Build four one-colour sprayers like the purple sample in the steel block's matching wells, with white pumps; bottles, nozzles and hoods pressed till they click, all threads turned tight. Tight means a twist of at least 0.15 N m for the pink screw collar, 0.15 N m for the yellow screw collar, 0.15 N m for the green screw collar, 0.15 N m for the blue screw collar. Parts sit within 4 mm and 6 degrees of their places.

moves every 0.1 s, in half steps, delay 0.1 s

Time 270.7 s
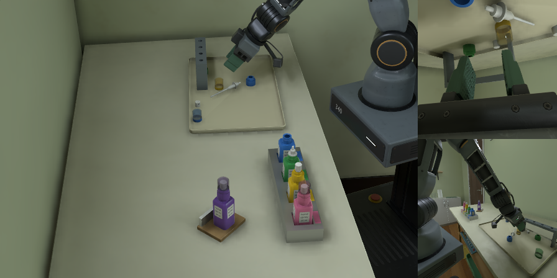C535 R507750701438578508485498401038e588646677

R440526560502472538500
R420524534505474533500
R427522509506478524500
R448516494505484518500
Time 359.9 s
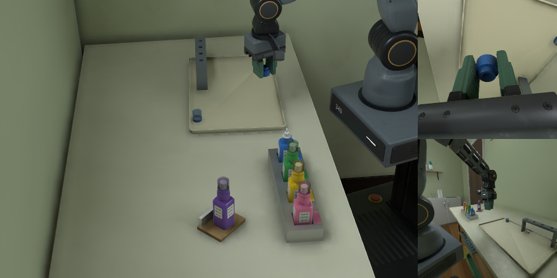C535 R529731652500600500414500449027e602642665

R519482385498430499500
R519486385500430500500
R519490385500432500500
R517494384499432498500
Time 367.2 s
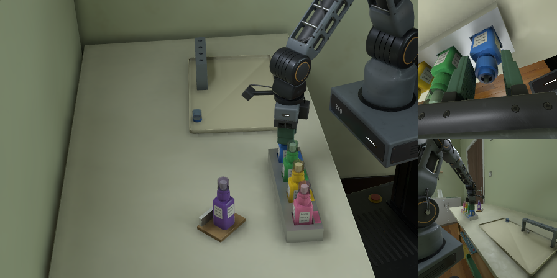C535 R538744598500600500511500599037e591648645

R500498500501388498500
R500500500500388500500
R501500498500386500500
R501500498500386500500
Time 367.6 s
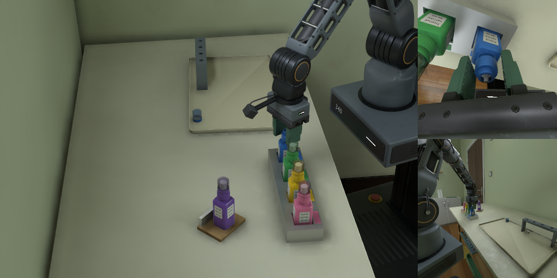C535 R538744598500600500435500576037e591648645

R501500498501388498500
R500500500501388498500
R500500500500388500500
R500500500500388500500
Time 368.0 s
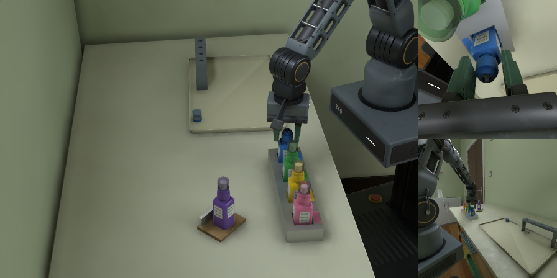C535 R538744597500600500400500504037e591648644

R502498499500388500500
R501498498500396500500
R500500500500432500500
hold
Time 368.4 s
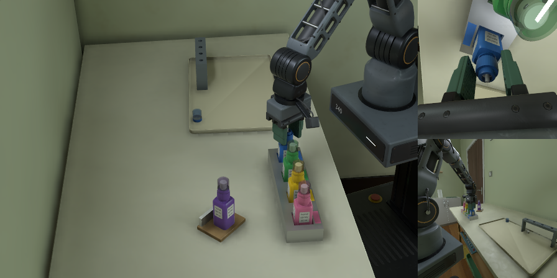C535 R539743597500600500425500434037e591648645

hold
R500500500500500500483
hold
hold
hold
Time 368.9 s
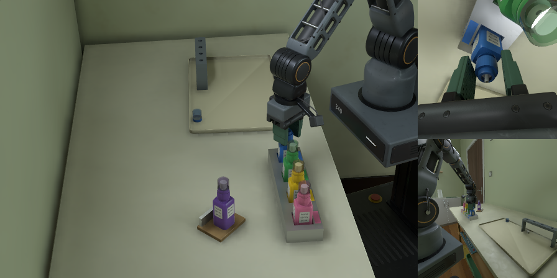C535 R538744597500600500429500430037e591648644

hold
hold
R498500499500508500500
R498500499500546500492
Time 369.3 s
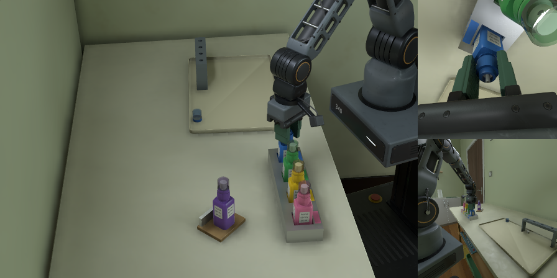C535 R539744597500600500429500430027e591648645

R498500499500588500500
R498500499500610500500
R498500501499614502500
R498500501499612502500
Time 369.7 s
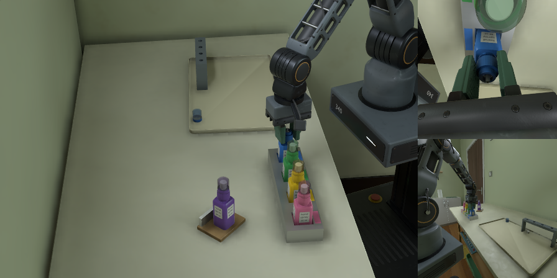C535 R539744597500600500403500475027e591648644

R498500501500612500500
R498500501500612500500
R498500501501614502500
R499500502501614502500
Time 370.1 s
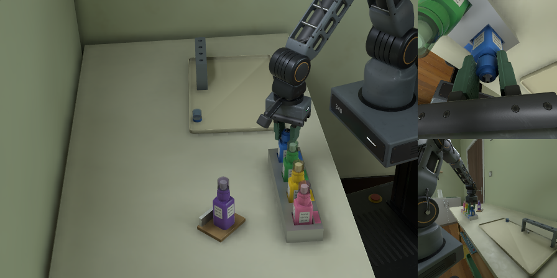C535 R538744597500600500416500554027e591648644

R499500502499612502500
R499500502499612502500
R499500502500612500500
R501500502500612500500
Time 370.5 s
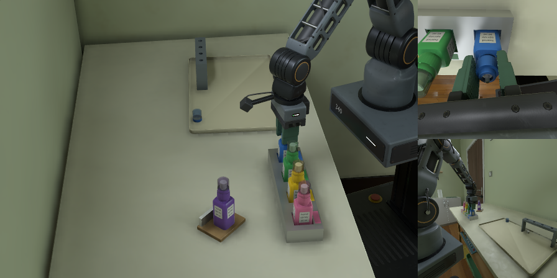C535 R538744597500600500483500598027e591648645

R501500502502614501500
R501500502502614501500
R501500502500612500500
R501500502500612500500
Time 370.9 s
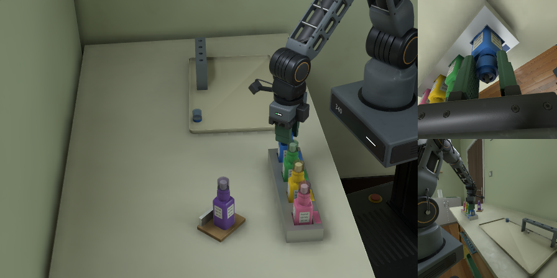C535 R538744598500600500561500580027e591648645

R502500501502612501500
R502500501502612501500
R502500501500612500500
R502500501499614502500
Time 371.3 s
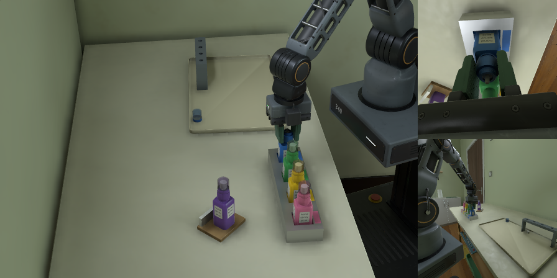C535 R539744598500600500599500511027e591648645

R502500501500606500500
R500500500500568500500
hold
hold
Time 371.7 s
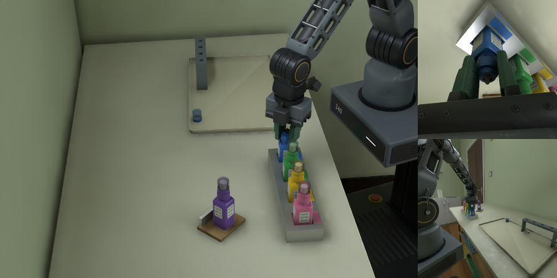C535 R539744598500600500583500444027e591648645

hold
R500500500502500501510
hold
hold
R500500500499500502500
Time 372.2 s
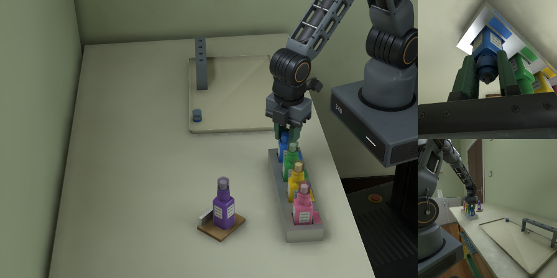C535 R539744598500600500582500443027e591648644

hold
hold
R500500500500474500500
R500500500500430500500
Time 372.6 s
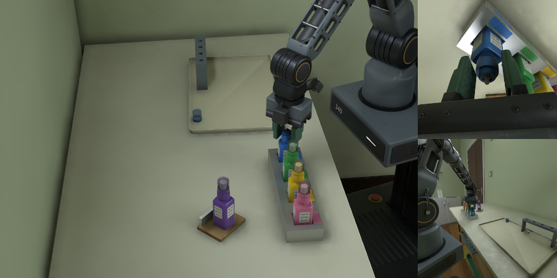C535 R539744598500600500582500443037e591648645

R499500502501398498500
R499498502501388498500
R499500502500386500500
R500500500500386500500
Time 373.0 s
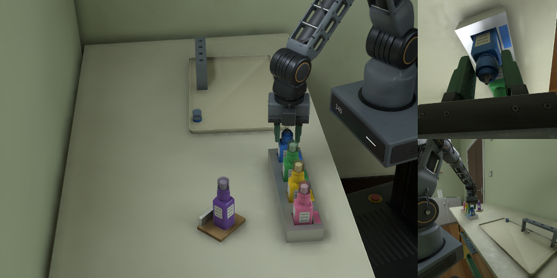C535 R539744598500600500600500503037e591648645

R500500500500386500500
R498500499501386498500
R498500501501386498500
R498500499501386498500
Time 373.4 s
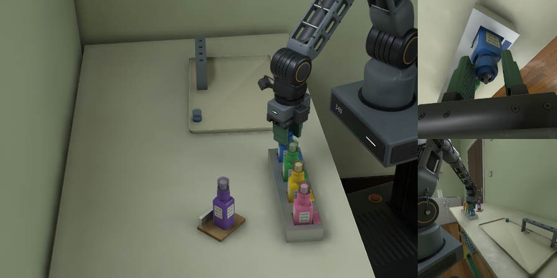C535 R539744598500600500565500576037e591648645

R498500499500386500500
R500500500500386500500
R500500500500386500500
R501498498501386498500
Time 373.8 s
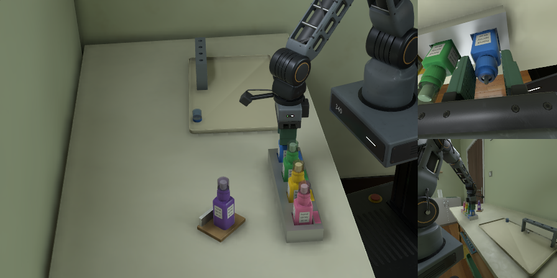C535 R538744598500600500488500599037e591648645

R499500498501386498500
R499500498500386500500
R500500500500386500500
R502500501501386498500
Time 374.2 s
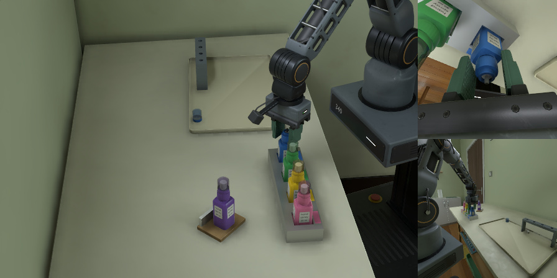C535 R538744597500600500419500558037e591648644

R500500500501386498500
R501500498500386500500
R501500498500386500500
R502500501500386500500
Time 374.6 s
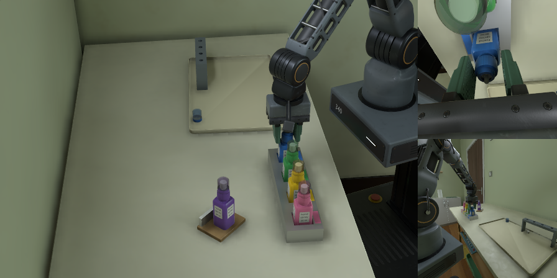C535 R538744597500600500402500479037e591648644

R500500500501386498500
R502500501501386498500
R500500500500386500500
R501500502498386499500
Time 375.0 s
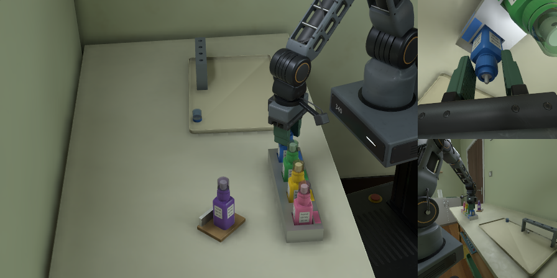C535 R539744597500600501450501413037e591648644

R501500502500386500500
R500500500500386500500
R500498500500410500500
R500498500501454498500
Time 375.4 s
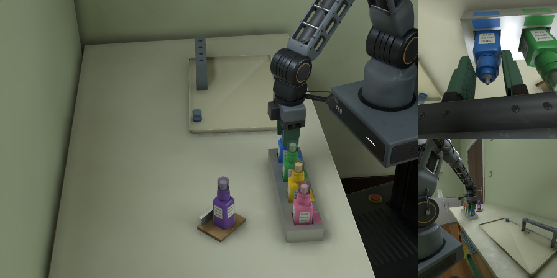C535 R539744597500600500530500405037e591648645

hold
R500500500500500500500
R500500500500502500483
hold
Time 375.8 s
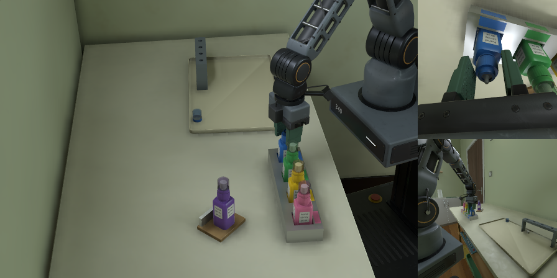C535 R539744597500600500549500413037e591648644

hold
hold
hold
hold
hold
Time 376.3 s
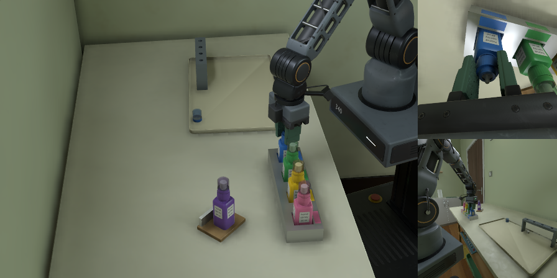C535 R539744597500600500549500413027e591648644

hold
R500500500500500500493
R500500500500500500504
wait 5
R501502498499544502500
R501502498499590502500
R501502498499612502500
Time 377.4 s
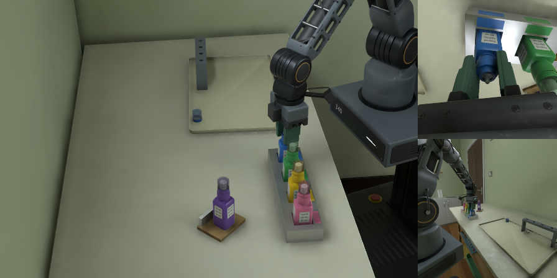C535 R539744597500600500529500404026e591648644

R499502498500614500500
R499502498500614500500
R498502499499614502500
R498502499499614502500
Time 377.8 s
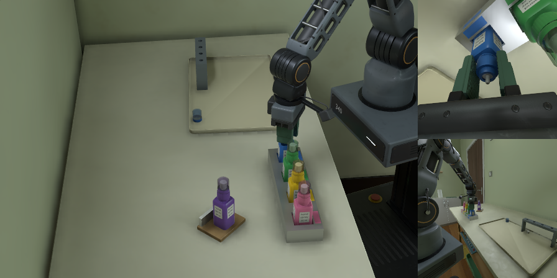C535 R539744597500600500450500413026e591648644

R498502499499612502500
R498502499500612500500
R498502499500612500500
R498502501499614502500
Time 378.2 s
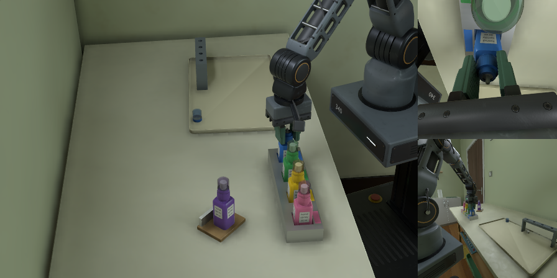C535 R539744597500600500403500478026e591648644

R498502501499614502500
R498502501502612501500
R498502501502612501500
R499502502501612502500
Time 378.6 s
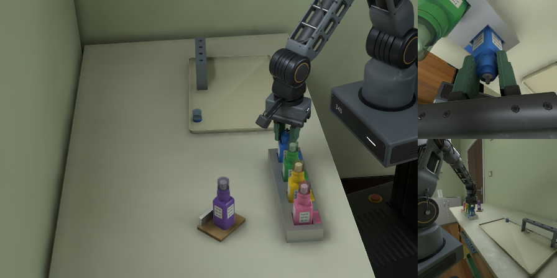C535 R538744597500600500417500556026e591648644

R499502502499612502500
R499502502499612502500
R499502502502614501500
R499502502502614501500
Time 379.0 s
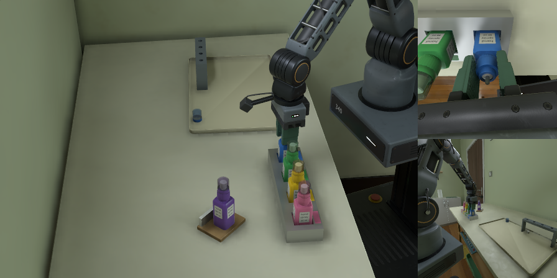C535 R538744597500600500485500599026e591648644

R501502502501612502500
R501502502501612502500
R501502502500606500500
R501502502500570500500
